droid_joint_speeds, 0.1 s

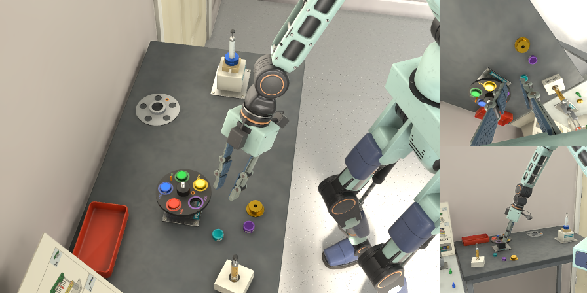R joints 10 32 9 117 21 12 -51, 552 22 109, 34 13 -93, -47 88 -4, 32. Torso joints 391. Camera 817 684 1105, -22 -60 -77, -94 34 1

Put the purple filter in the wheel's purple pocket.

[0.32, 0.09, 0.75, 0.62, 0.30, -1.09, 0.16, 0.77, 0.000]
